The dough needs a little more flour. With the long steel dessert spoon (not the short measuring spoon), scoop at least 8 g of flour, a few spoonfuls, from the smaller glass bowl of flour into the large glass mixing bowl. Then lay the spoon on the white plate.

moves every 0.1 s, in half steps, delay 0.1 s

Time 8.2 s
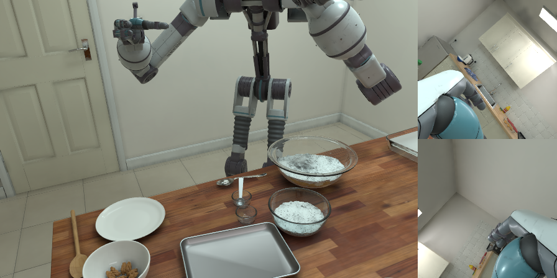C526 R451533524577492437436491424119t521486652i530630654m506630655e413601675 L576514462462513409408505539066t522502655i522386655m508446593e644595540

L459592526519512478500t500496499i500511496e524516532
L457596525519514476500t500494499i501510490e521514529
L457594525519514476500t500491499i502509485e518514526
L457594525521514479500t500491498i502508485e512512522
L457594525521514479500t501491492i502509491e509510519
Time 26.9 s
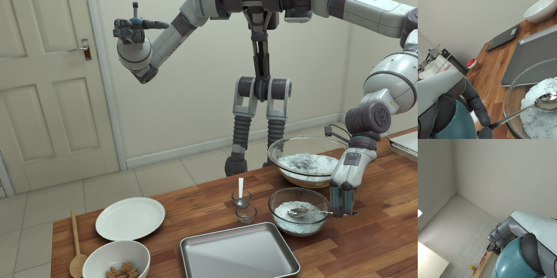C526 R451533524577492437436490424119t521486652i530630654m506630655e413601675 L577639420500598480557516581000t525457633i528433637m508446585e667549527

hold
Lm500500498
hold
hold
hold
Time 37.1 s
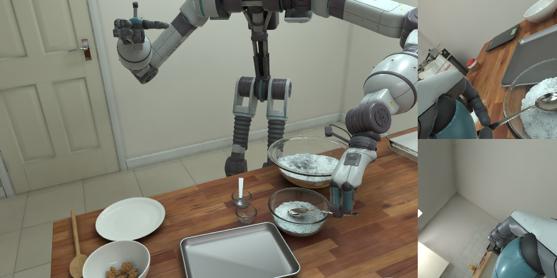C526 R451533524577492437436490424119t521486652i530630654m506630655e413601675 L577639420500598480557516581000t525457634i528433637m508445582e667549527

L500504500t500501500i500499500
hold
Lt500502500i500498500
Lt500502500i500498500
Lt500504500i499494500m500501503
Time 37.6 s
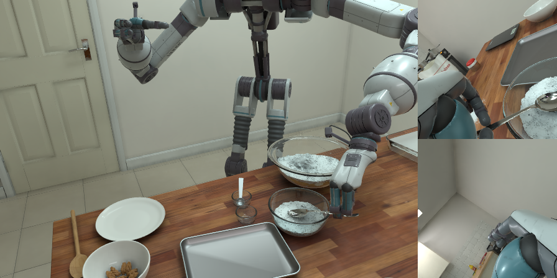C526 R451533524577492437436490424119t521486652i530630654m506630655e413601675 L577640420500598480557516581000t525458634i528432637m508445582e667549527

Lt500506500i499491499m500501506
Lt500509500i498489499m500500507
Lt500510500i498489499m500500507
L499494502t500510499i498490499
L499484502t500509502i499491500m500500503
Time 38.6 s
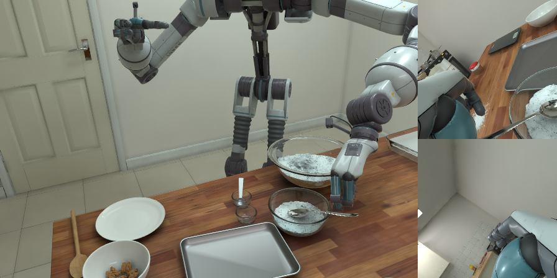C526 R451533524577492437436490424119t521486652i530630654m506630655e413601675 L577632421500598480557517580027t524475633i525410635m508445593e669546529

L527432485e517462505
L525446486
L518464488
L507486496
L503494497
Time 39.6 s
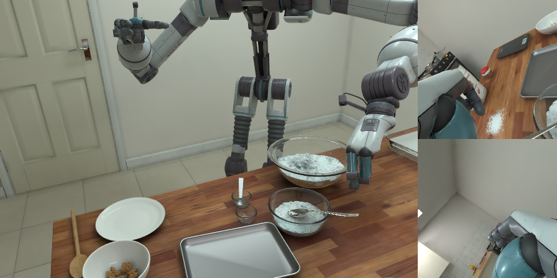C526 R451533524577492437436490424119t521486652i530630654m506630655e413602675 L583616418500598480557516581026t524474633i525410635m508445593e674538530

hold
Lt500502504i500496506m500500505
Lt500512515i500484516m499496525
Lt500525519i502470517m497470550
Lt498532512i504472510m498442551
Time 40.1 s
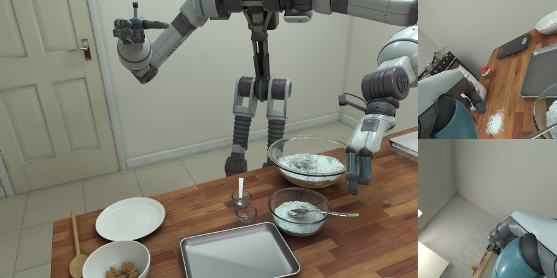C526 R451533524577492437436490424119t521486652i530630654m506630655e413601675 L583616418500598480557516581041t524482645i524397649m508444611e674538530

Lt499525504i505480502m499433532
Lt498513500m500455510
Lm500479500
Lt499502499m500493499
hold
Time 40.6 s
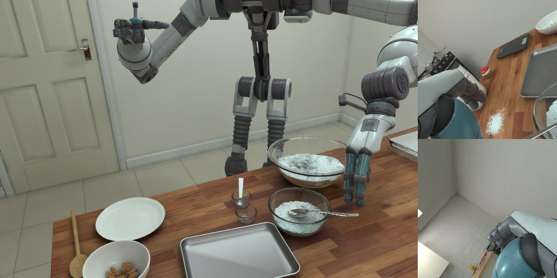C526 R451533524577492437436490424119t521486652i530630654m506630655e413601675 L583616418500598480557516581119t522512652i529370653m506371654e674538530

hold
hold
hold
L499500502498506493500t499491501i500506501m500504500
L499498504496516486500t500488501i500509501m500507500
L495494509493530475500t500487501i500510500m500510500
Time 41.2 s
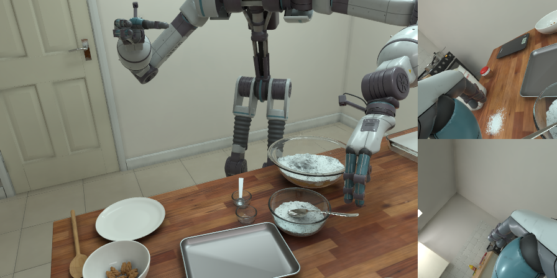C526 R451533524577492437436490424119t521486652i530630654m506630655e413601675 L583616418501598480558516580119t522511652i529372654m506371654e674538530

L497494512491540466500t500489500i500510500m500510500
L496492513489548459500t500489500i500510500m500510500
L498494516489552457500t500489500i500510500m500510500
L498494516489552457500t500489500i501510500m500511500
L499494516489552457500t500489500i501510500m500511500
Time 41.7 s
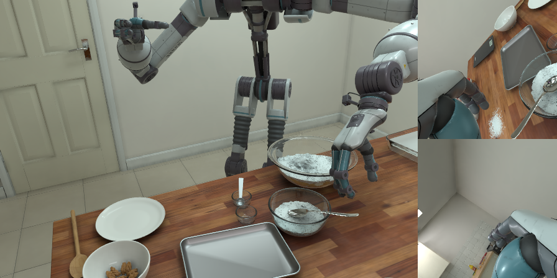C526 R451533524577492437436490424119t521486652i530630654m506630655e413602675 L583615421521592467585500552082t522491653i529390654m506387654e672535528

L500496515489550457500t500489500i500511500m500511500e490480491
L499498516489550457500t500490500i500511500m500511500
L499498516489552457500t500491500i500511500m500511500
L503502518490552456500t500492500i500510500m500511500
L504500516487552457500t500493500i500505500m500510500
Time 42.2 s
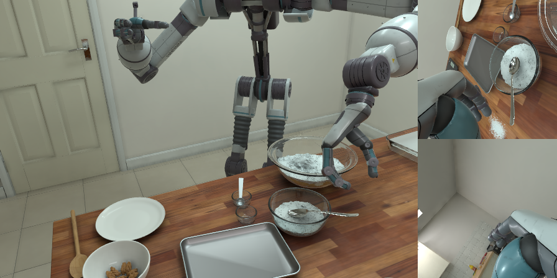C526 R451533524577492437436490424119t521486652i530630654m506630655e413601675 L584613424532576444594467510049t522475653i530407655m506405654e670531527

L502502515487550457500t500499500i500505500m500504500
L504504516489550457500t500498500i500504500m500504500
L504504516490550456500t500502500i499500500m500500501e495486495
L506506514487552457500t500494499i500503499m500502499e499486498
L504508514487552457500t499500500i500501500m500501500
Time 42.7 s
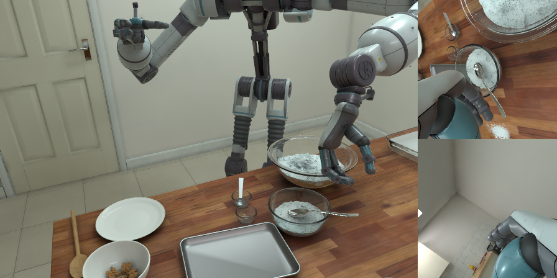C526 R451533524577492437436490424119t521486652i530630654m506630655e413601675 L585613427527556422570433476035t522470653i530415655m506414655e670529526

L506508514489550457500t500501500i501500500
L508510515490550456500t501494499i500504499m500503499
L509508513487550457500t500500501i500500501m500501500
L509508513487550457500t500498500i500501500m500501500
L509510513487552457500t500493499i500505499m500503500
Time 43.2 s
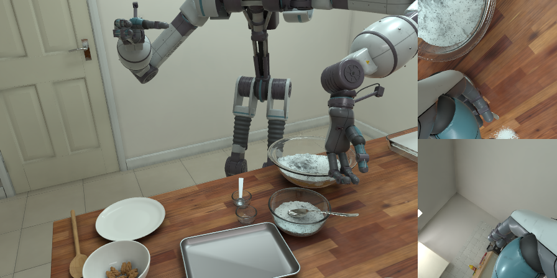C526 R451533524577492437436490424119t521486652i530630654m506630655e413601675 L585614430505540408524411462028t522466652i530418654m506417654e671527527

L509512511487552457500t500501500i500499500m500500501e507492504
L508518509489550459500e502492501
L505526505489546459500m500498500
L502544499490542464500
L500564494490538468500
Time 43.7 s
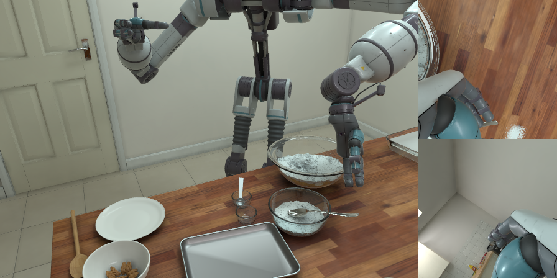C526 R451533524577492437436490424119t521486652i530630654m506630655e413601675 L586618432476533409473408474030t521467653i530417655m506417655e672526528

L498570485493528475500
L494564477494520484500
L487550471498512491500
L485532466499506496500
L483520466
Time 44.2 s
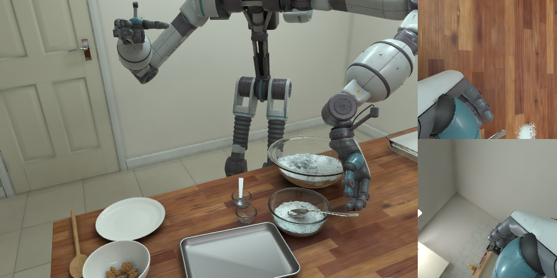C526 R451533524577492437436490424119t521486652i530630654m506630655e413602675 L584634428461535415450414488031t521468653i530416655m506416654e666532523

L486516469
L489510474
L492506483
L498502493
hold
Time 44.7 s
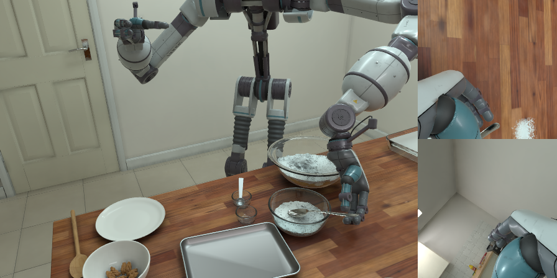C526 R451533524577492437436490424119t521486652i530630654m506630655e413601675 L581638421460535415449415489031t521468653i530416655m506416654e659534519

hold
L500500500
hold
hold
hold
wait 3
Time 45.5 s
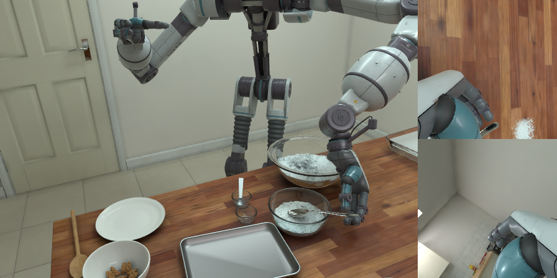C526 R451533524577492437436490424119t521486652i530630654m506630655e413601675 L581638421460535415449415489031t521468653i530416655m506416654e659534519

hold
Lt500496500i500503500m500503500
Lt500495500i500505500m500504500
Lt500495500i500505500m500504500
Lt500496500i500505500m500505500
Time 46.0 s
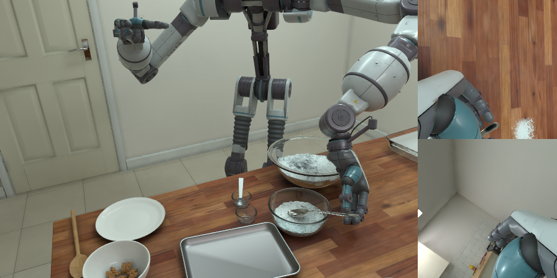C526 R451533524577492437436490424119t521486652i530630654m506630655e413601675 L581638421460535415449415489024t522464653i530420655m506419654e659534519

Lt500496500i500505500m500504500
Li500505500m500505500
Lt500496500i500505500m500505500
Lt500496500i500506500m500505500
Lt500496500i500506500m500505500
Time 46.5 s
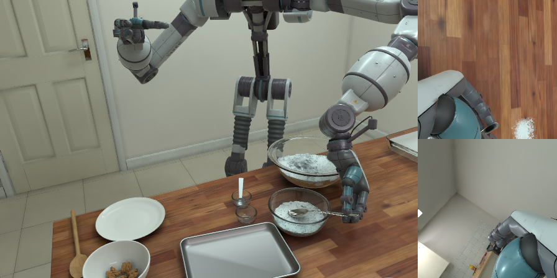C526 R451533524577492437436490424119t521486652i530630654m506630655e413601675 L581638421460535415449415489011t522459653i530428655m506427654e659534519

Lt500496500i500506500m500505500
Lt499496500i500505500m500505500
Lt499496500m500505500
Lt500497499i500504498m500501499
Lt502486495i499511495m500503498
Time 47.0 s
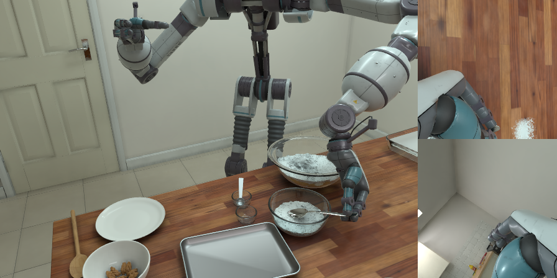C526 R451533524577492437436490424119t521486652i530630654m506630655e413601675 L581638421460535415449415489000t521454654i530434655m506434655e659534519

Lt503476490i499517492m500506496
Lt504472488i499520491m500508496
hold
Li500521491
hold
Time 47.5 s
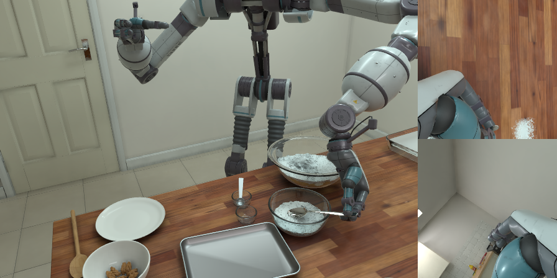C526 R451533524577492437436490424119t521486652i530630654m506630655e413601675 L581638421460535415449415489000t521451652i527435654m505435653e659534519

Li503521491
hold
hold
hold
hold
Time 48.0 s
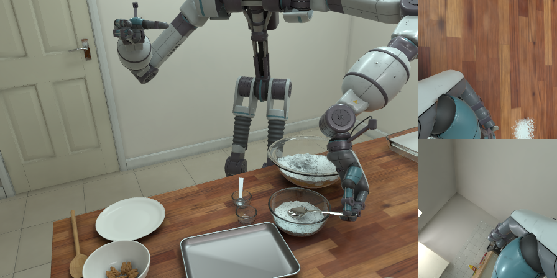C526 R451533524577492437436490424119t521486652i530630654m506630655e413601675 L581638421460535415449415489000t520452652i528435655m505435653e659534519

hold
hold
hold
hold
hold
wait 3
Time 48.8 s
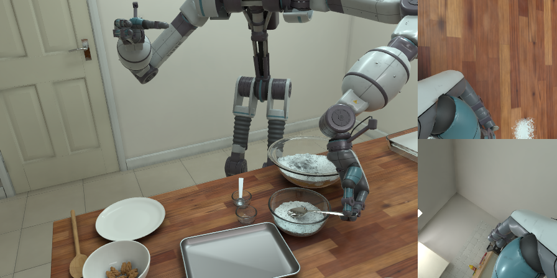C526 R451533524577492437436490424119t521486652i530630654m506630655e413601675 L581638421460535415449415489000t520452652i528435655m505435653e659534519

hold
hold
hold
hold
hold
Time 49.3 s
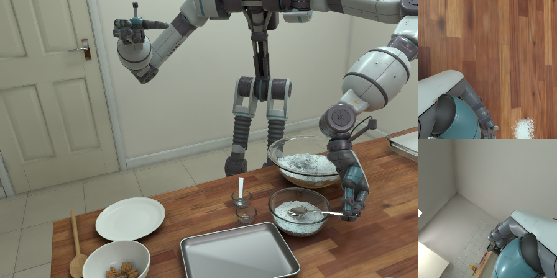C526 R451533524577492437436490424119t521486652i530630654m506630655e413601675 L581638421460535415449415489000t520452652i528435655m505435653e659534519

hold
hold
hold
hold
hold
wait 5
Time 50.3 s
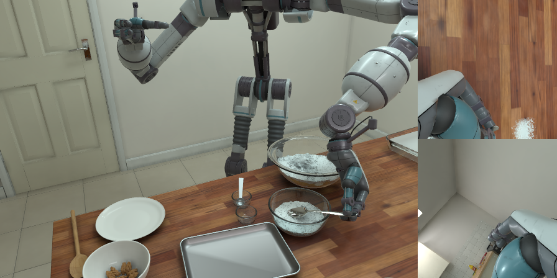C526 R451533524577492437436490424119t521486652i530630654m506630655e413601675 L581638421460535415449415489000t520452652i528435655m505435653e659534519

hold
hold
hold
hold
hold
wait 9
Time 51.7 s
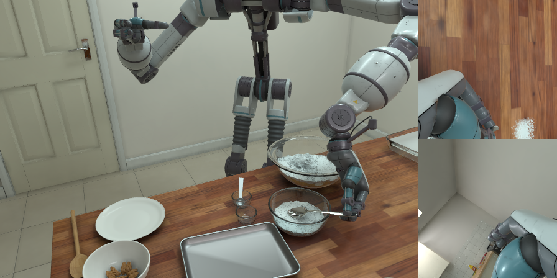C526 R451533524577492437436490424119t521486652i530630654m506630655e413601675 L581638421460535415449415489000t520452652i528435655m505435653e659534519

hold
hold
hold
hold
hold
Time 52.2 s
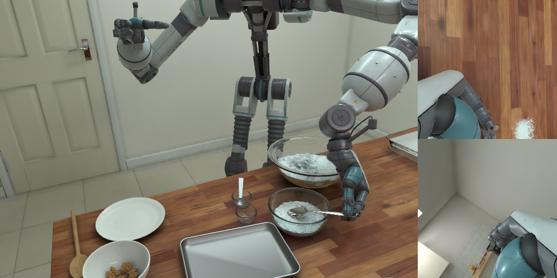C526 R451533524577492437436490424119t521486652i530630654m506630655e413601675 L581638421460535415449415489000t520452652i528435655m505435653e659534519

hold
hold
hold
hold
hold
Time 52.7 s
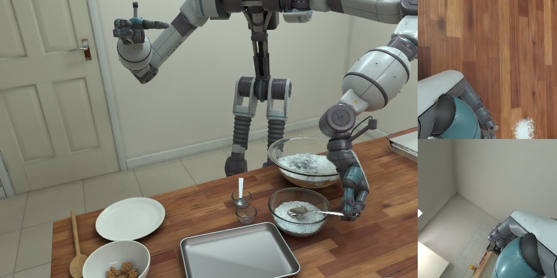C526 R451533524577492437436490424119t521486652i530630654m506630655e413601675 L581638421460535415449415489000t520452652i528435655m505435653e659534519

hold
hold
hold
hold
hold
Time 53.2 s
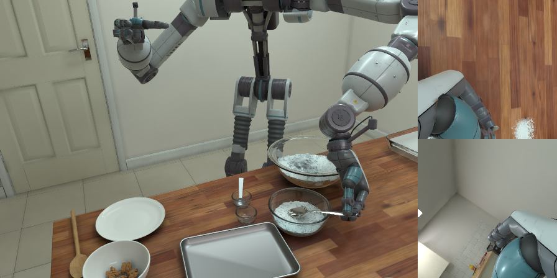C526 R451533524577492437436490424119t521486652i530630654m506630655e413601675 L581638421460535415449415489000t520452652i528435655m505435653e659534519

hold
hold
hold
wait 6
L499494496497502497500
L498486491492504491500
